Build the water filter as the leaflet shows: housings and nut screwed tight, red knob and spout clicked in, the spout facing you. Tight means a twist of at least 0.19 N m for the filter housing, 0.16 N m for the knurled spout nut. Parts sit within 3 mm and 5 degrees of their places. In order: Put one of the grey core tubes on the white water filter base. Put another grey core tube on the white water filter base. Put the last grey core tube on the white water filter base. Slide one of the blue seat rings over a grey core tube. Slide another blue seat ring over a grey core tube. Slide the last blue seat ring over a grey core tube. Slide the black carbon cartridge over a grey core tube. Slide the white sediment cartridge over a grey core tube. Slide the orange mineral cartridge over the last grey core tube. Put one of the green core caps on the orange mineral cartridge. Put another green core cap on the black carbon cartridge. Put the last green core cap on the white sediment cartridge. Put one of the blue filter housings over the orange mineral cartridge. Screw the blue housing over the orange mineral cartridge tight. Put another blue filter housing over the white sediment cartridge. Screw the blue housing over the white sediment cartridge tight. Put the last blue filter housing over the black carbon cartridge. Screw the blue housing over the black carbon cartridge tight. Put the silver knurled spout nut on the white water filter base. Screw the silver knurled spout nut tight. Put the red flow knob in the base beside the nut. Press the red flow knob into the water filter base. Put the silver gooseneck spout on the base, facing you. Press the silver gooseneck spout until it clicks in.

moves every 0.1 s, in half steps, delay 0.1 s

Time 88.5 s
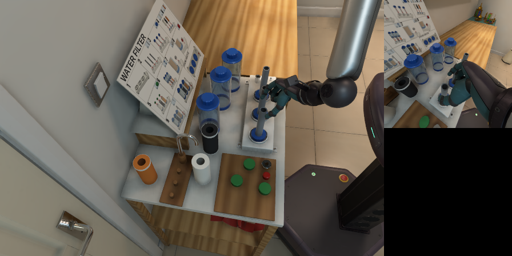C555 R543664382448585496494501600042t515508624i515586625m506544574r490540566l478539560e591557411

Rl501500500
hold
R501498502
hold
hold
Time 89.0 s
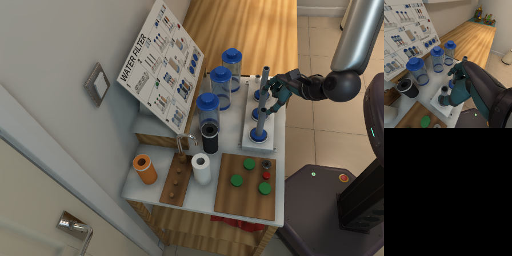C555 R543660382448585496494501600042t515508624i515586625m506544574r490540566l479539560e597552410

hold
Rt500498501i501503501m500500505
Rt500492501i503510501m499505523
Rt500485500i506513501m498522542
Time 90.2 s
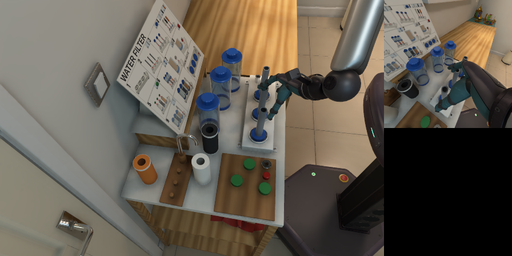C555 R543660382448585496494501600096t515488623i524606624m506607625r490540566l479539560e598552410

R475476496509472497500t500506502i500497501m500496501r500500499l500500499
R472490497515448493500t500503501i500497501m500496500r500501500l500501500
R461506496520430491500l500501500e530500520
R453514497522422491500t500502500i500496500m500497499r500500501l500500501e524510528
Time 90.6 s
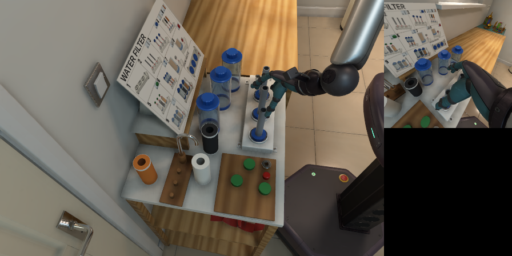C555 R538657382451587492476496597096t515491624i524604625m506603626r490540566l479539559e602549408

R443518494524418490500t500507501i500496501m500499500r499500500l500499500e517516532
R441520494524418490500t500503500i500497500m500497500e514516529
R441520492524418490500t500506501i500497500m500496500r500500499l500500499e509516527
R441520492524418490500t500501500m500496500r501500500e504516524
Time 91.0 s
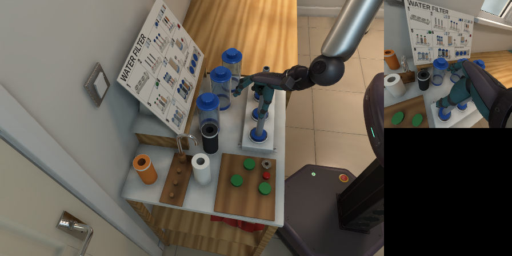C555 R529660380463591483434487574089t515496625i524599626m506600625r490540566l479539560e606551413

R440520490522418491500t500506501
R440520490522418491500t500501499i500497500m500497500
R440520490522418491500t500504500m500496500r499500500
R440520490525418492500t500500499i500496500m500496500l500500501
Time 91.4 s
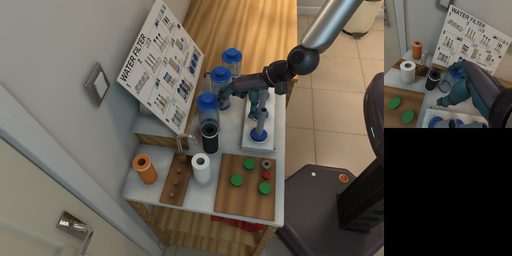C555 R519664379478596481407484533081t515500625i524596626m506596625r491540566l479539559e605554416

R439520489525418492500t500505500i500497500m500496500l501500500
R441520488522420491500t500502500i500497500m500497500
R441518488522420491500t500506500i500497500m500496500
R444518489522420491500t500501500i500497500
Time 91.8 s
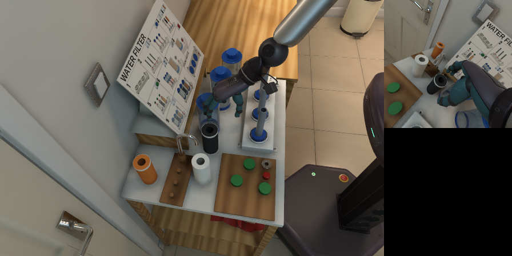C555 R509668377491599488402489483073t515503625i524592625m506592625r490540566l479539559e597556414

R453516490522424491500t500506500i500497500m500497500
R463516491520432491500t500499500i500499500m500499500
R472524492513454494500
R479530494m500501500l500500501
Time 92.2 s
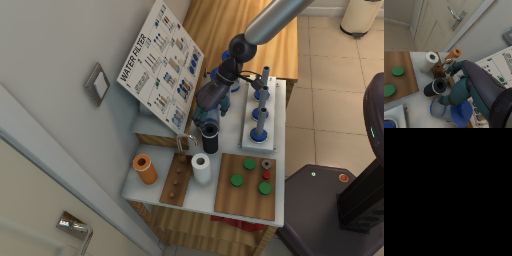C555 R501671376500600498418499442067t515507625i524589625m506589625r490540566l479539559e586560410

R489528497502494499500
hold
R500504500
hold
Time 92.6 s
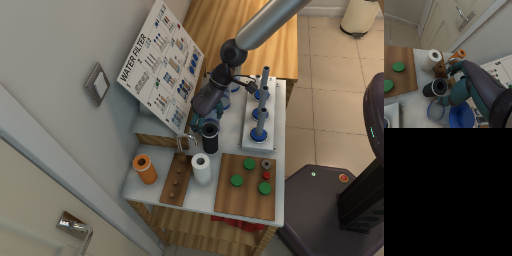C555 R498675375500600500422500437070t515505625i524589625m506589625r490540566l479539560e581564410

hold
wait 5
R502514499
R502530499
R504546499t500505500i500497500m500497500l500500499
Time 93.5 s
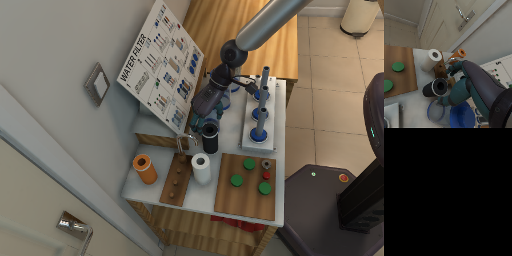C555 R498676375500600500422500438070t515505625i524589625m506589625r490540566l479539560e581565410

R502550499t500503500m500496500
R502548499t500505500
R502542499i500496500m500496500l501500500
R504528499t499503500i500495500m500495500
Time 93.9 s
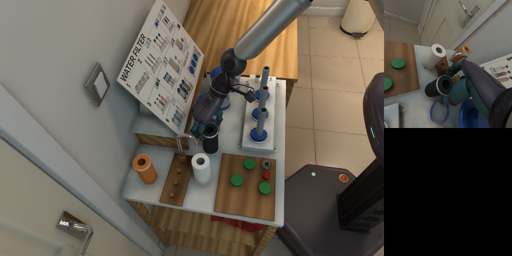C555 R498685375501600500422500438063t516509625i524586625m506586625r490540566l478539559e578570413

Rt499503500m500495500
Rt500503500i500495500m500495500
Rt500503500i500495500m500495500
Rt500504500i500495500m500495500
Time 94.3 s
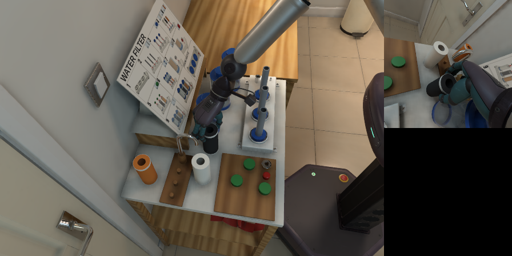C555 R498688375500600500422500438053t515512625i524580625m506580625r490540566l479539559e577573414

Ri500495500m501500500
Rt500499500i500495500m500501500
Rt500504499i500498499m500497499
Rt501513498i499495499m499493498r500500498l500500498
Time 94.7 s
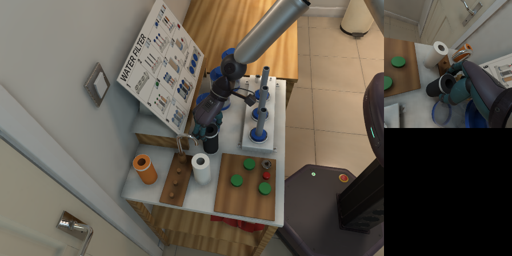C555 R498688375500600500422500438051t515512625i524576626m507579625r490540566l479539559e577573414

Rt502523496i499491498m500489497r500500497
Rt502523497i499490499m500490498l501500497
Rt501522496i499488498m500489498r500500497
Rt501522496m500488498r500500497l501501498
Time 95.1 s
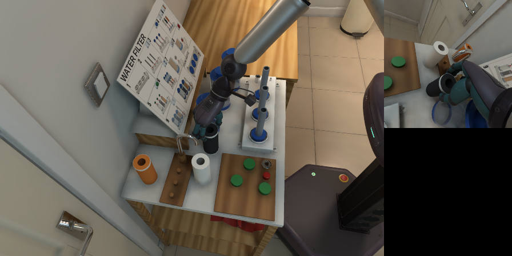C555 R498688375500600500422500438047t515515624i524577625m506577625r490540563l479539557e577573414

Rl500500498
Rr500500497l500500498
hold
R500498500r500501497l500501498
hold
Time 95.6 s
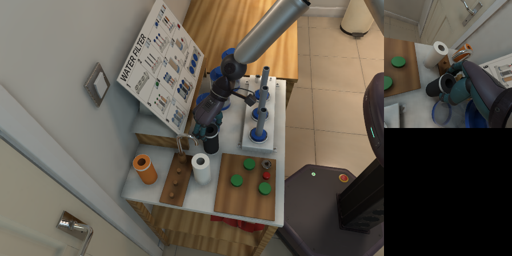C555 R498688375500600500422500438047t515515624i524576625m506577625r490540559l479540554e577573414

hold
R502498499r500501498l500501498
R502486499
R502462499
R502430499r500502499
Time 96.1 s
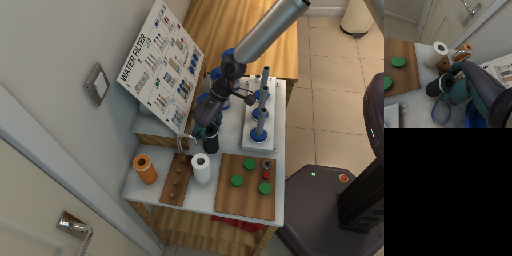C555 R498687375500600500422500438047t515515624i524576625m506577625r490541557l478541551e577573414

R504398499e537430467
R504374499e547420459
R502362499e552418453
R505360503e557424456
